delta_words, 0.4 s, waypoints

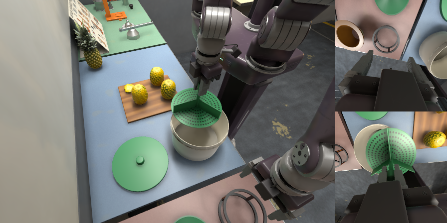R 113 418 412, 0 100 1, -43 -1 90, 20. L 233 465 94, 0 100 -1, -40 1 91, 94. Base. Camera 1496, 0 80 60, 100 0 0

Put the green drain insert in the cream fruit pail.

R right 14 down 30 near 45 tipnear 1 close 20 L near 1 B500500500
